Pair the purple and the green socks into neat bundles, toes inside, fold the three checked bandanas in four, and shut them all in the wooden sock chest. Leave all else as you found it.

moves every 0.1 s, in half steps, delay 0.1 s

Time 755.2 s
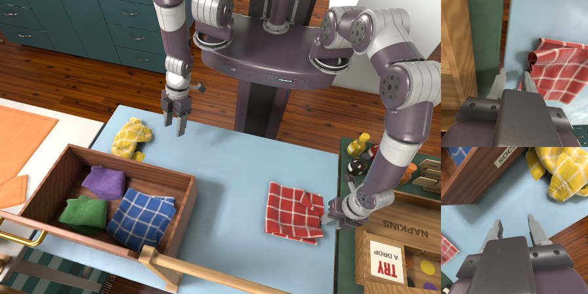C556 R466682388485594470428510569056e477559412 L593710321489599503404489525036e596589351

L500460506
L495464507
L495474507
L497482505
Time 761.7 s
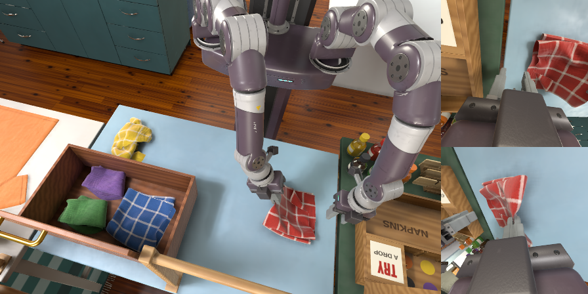C556 R549693334545589488414546522002e514582376 L593702322490599503404490525036e595582353

R485436498498500504500
R480436496
R478438496497500503500
R476442494
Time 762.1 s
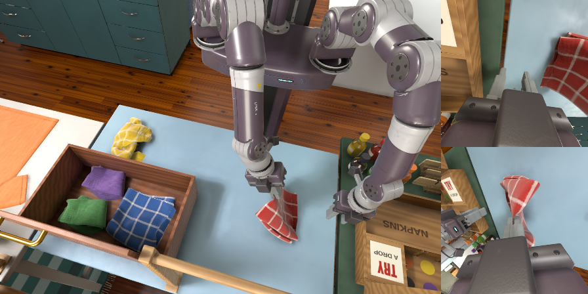C556 R546680333543589486413545521002e511572380 L593702322490599503404490525036e595582353

R475444493498500504500
R474444491497500503500
R471444491497500503500
R465444490494498502500
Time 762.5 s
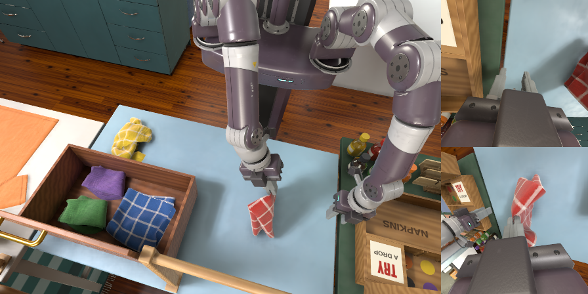C556 R540669330541590485412544520002e507564384 L593702322490599503404490525036e595582353

R461446489494500502500
R458448489497500503500
R458450489497500503500
R456450486494500502500
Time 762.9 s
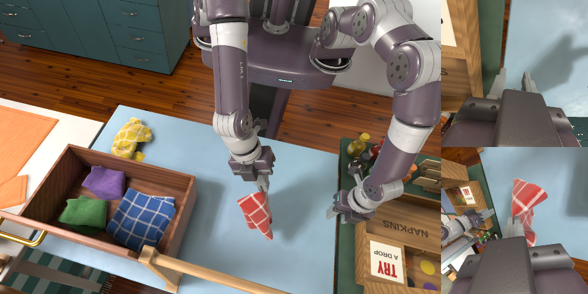C556 R532658327540590482412543519002e503558388 L593702322490599503404490525036e595582353

R453454485494500502500
R451458487494500502500
R451460487
R451464487497500503500
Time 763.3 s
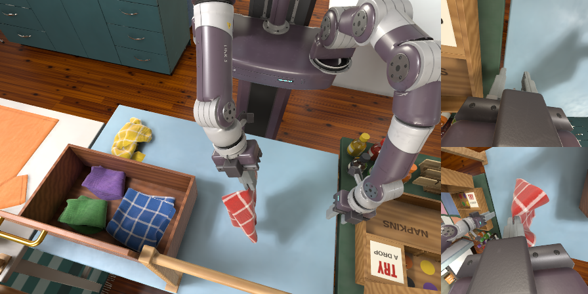C556 R523650324539590478411542517002e499555391 L593702322490599503404490525036e595582353

R450466485
R447468485498500501500
R446468486498500501500
R444468485
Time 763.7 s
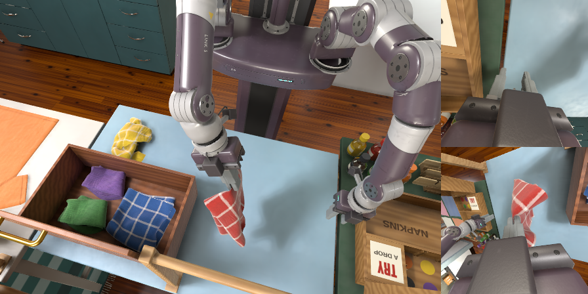C556 R513643320538590477411542516002e494553392 L593702322490599503404490525036e595582353

R442470485497500500500
R439474484
R439476487498500501500
R440480489
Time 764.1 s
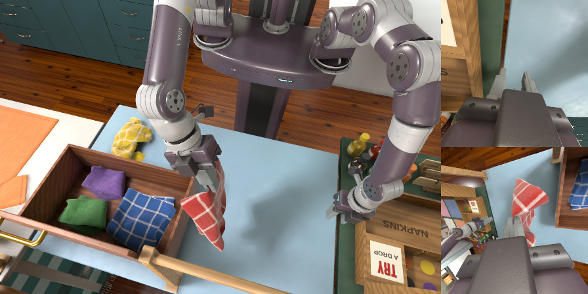C556 R499636316538589476411542516002e486554392 L593702322490599503404490525036e595582353

R440482489497500503500
R438488493
R439494497
R435502501
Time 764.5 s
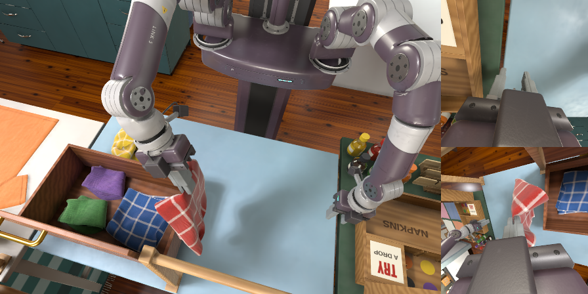C556 R486634313537589475410541515002e480557391 L593701322490599503404490525036e595582353

R430506502
R430512505
R434518507502502499500
R446522508
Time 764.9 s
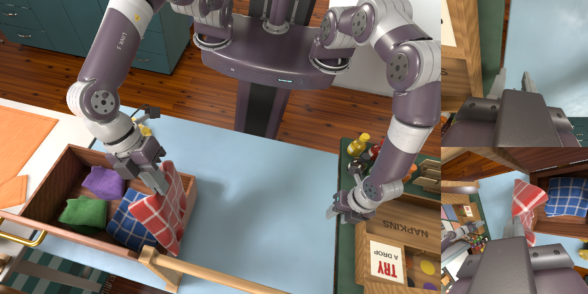C556 R473636313537589475410542515002e474560389 L593701322490599503404490525036e595582353

R460524509501500502500 L500498503
R473534508501500502500
R482546507503500500500
R487556506
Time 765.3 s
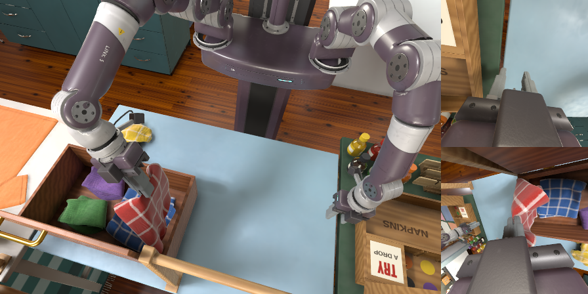C556 R465643314538590477411542516002e469565388 L592701323490599503404490525036e595582353

R491558505
R495548504500500500500
R498530504
R500514506
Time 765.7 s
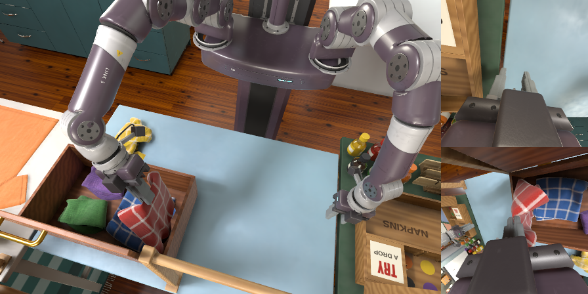C556 R464655314538590478411542516002e466572385 L592701323490599503404490525036e595582353

R501502504
hold
hold
hold
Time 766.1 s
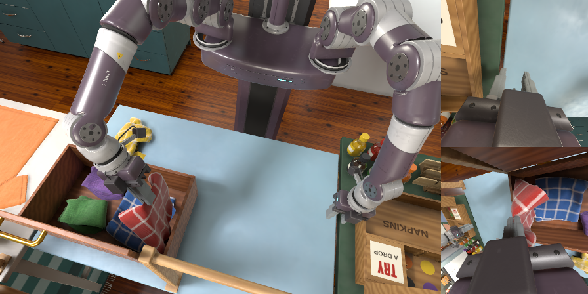C556 R464655315538590477411542517002e466572385 L593701323490599503404490525036e595582353

hold
R500498503
R498498504
hold
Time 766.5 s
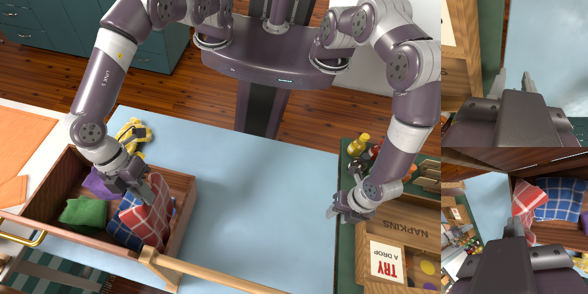C556 R464655315538590477411542517002e466572385 L592701323490599503404490525036e595582353

hold
hold
hold
hold
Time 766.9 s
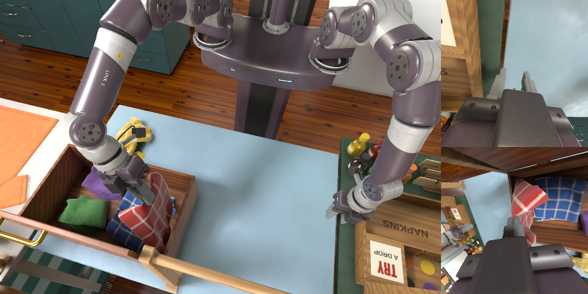C556 R464655315538590477411542517002e466572385 L592701323490599503404490525036e595582353

hold
hold
R500504503
R500512503
R497526503
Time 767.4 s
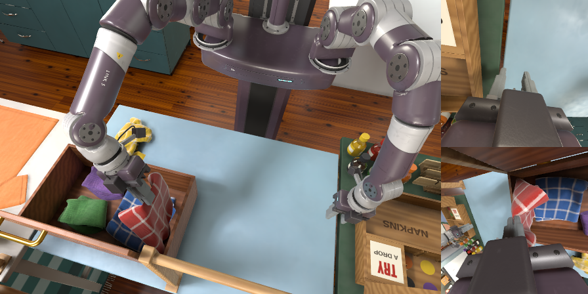C556 R464656315538590478411542517002e466573385 L593701323490599503404490525036e595582353

R493536504
R490542506
R487540506
R482538510
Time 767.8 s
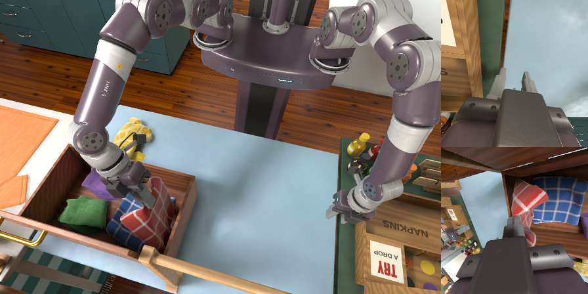C556 R462663315538590478411542517002e465576383 L592701323490599503404490525036e595582353

R475536511
R469532513
R466530513
R462526514500500503500
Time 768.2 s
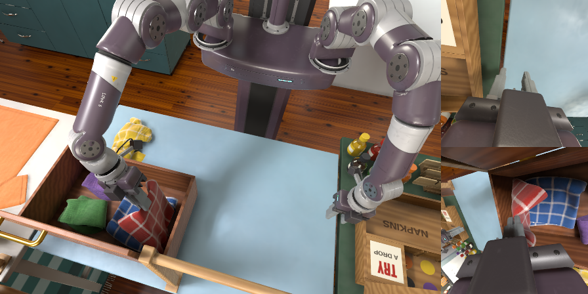C556 R456672317538590477411542516002e460583383 L592701323490599503404490525036e595582353

R459522514
R461522516
R462522514500502503500
R464526513501502504500
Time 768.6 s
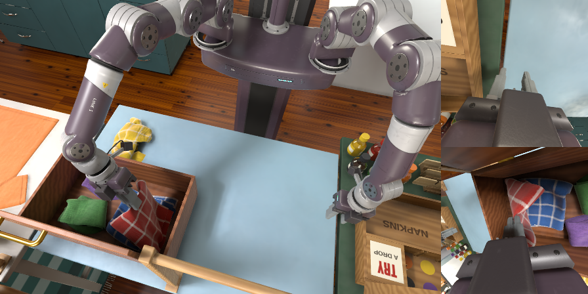C556 R448677320537590477410541517002e455588384 L592701323490599503404490525036e595582353

R464526513
R465530512501500502500
R468532512501500502500
R469534511500500503500
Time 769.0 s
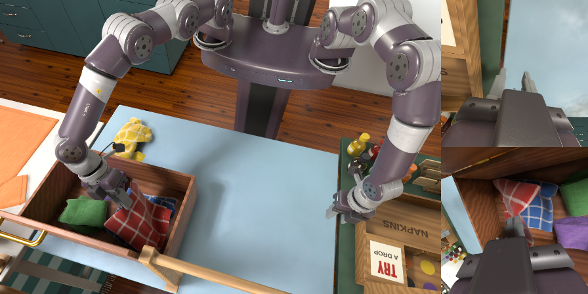C556 R441683321536591478410540517002e452594384 L592701323490599503404490525036e595582353

R474534510500500503500
R477536510500500503500
R478540508500502503500
R480542507500502503500
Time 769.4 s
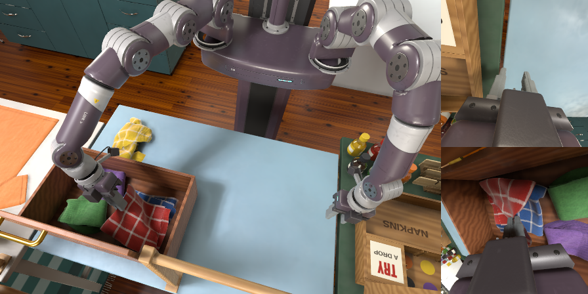C556 R434692323535591478409539517002e448605385 L592701323490599503404490525036e595582353

R482542507501500504500
R485540507
R488536505500500503500
R493526504500502503500
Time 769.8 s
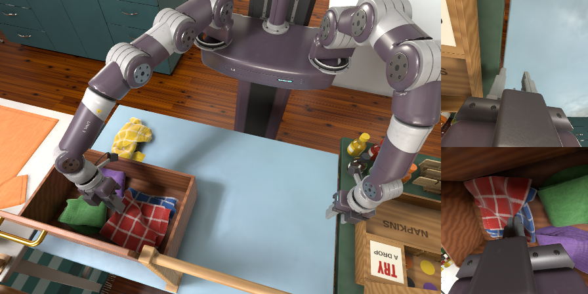C556 R431701324533592479409537518002e447616386 L592701323490599503404490525036e595582353

R495516504
R498508504
hold
hold
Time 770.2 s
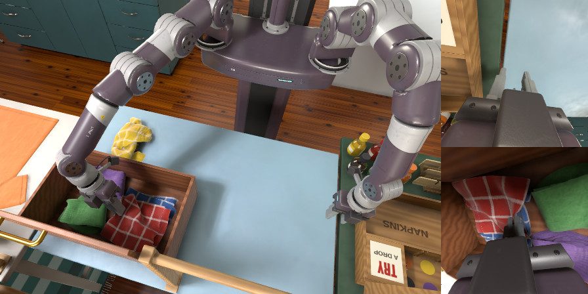C556 R430705324532592479408536519002e447620386 L592701323490599503404490525036e595582353

hold
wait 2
R504496505
hold
hold
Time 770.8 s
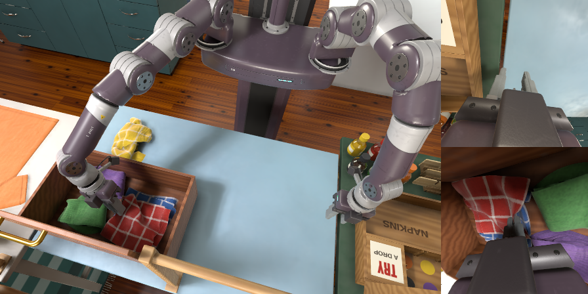C556 R430704324532592479409536519002e447618386 L592701323490599503404490525036e595582353

hold
R501498502498500501524
hold
hold
hold
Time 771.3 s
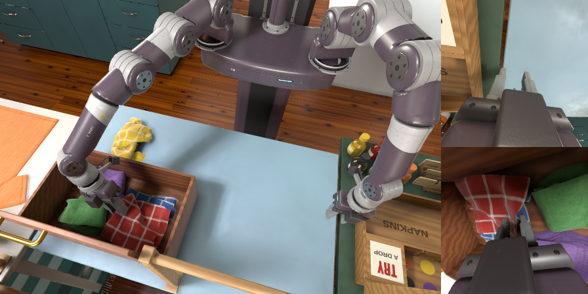C556 R430704324531592478408535518026e447618386 L592701323490599503404490525036e595582353

hold
R494496505
R482494510
R466482516
R458468518
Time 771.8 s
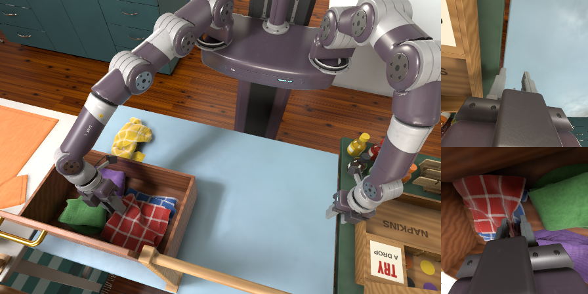C556 R426703325531592478408535518026e446620388 L592701323490599503404490525036e595582353

R469450519497500500500
R486432515496498501500
R498422513494496502500
R505428512494494502500
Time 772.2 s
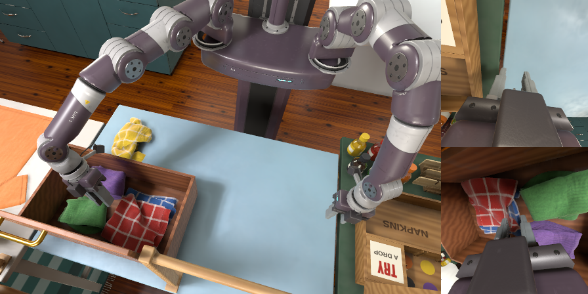C556 R421691328531592476408535516026e443606389 L592701323490599503404490525036e595582353

R504452507496496501500
hold
hold
hold
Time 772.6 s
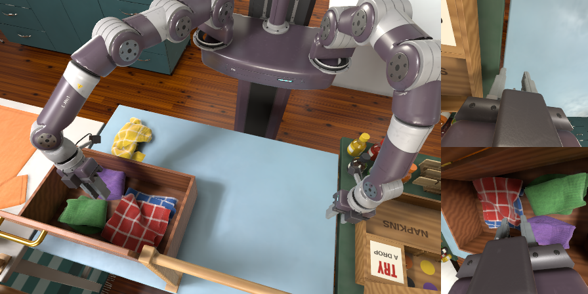C556 R421685329531592475407535514026e443599390 L592701323490599503404490525036e595582353

hold
R503496503
hold
hold
hold
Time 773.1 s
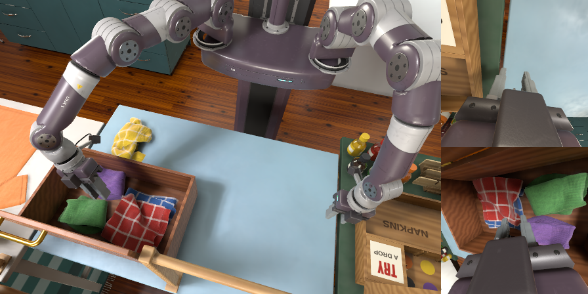C556 R421685329531592475407535514026e443599390 L592701323490599503404490525036e595582353

R502470509492498507514
R506442516485496513500
R510436523480496520500
R511448528479498521500
